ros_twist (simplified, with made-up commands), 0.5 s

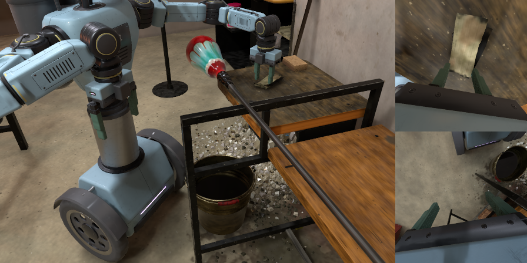R 330 -268 800, 0 0 -100, 0 100 0, 110. L 468 396 656, -1 0 -100, 98 -22 -1, 51. Camera 872 -758 1230, -44 70 -56, 86 50 -6

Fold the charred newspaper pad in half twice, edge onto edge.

right_twist: {linear: {x: 0.000, y: 0.000, z: 0.000}, angular: {x: 0.00, y: 0.00, z: 0.00}}
right_gripper: {position: 0.110}
left_twist: {linear: {x: -0.001, y: 0.000, z: -0.037}, angular: {x: 0.00, y: 0.00, z: 0.00}}
left_gripper: {position: 0.051}
